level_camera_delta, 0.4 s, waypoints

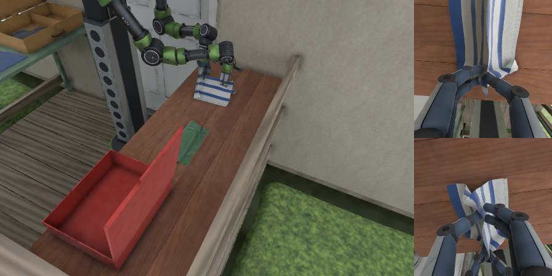R 131 876 1228, -6 100 0, -45 -3 -89, 0, tips 0 -7 143, 12 9 145, -12 8 145. L 15 877 1286, 8 100 -1, -45 3 -89, 0, tips 0 7 142, 12 -8 145, -12 -8 145. Base. Camera 973, 3 73 68, 100 -4 0

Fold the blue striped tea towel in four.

R505447510508501496500t500509496i500493497m500492497 L505447510509499496500t500493496i500507497m500507497
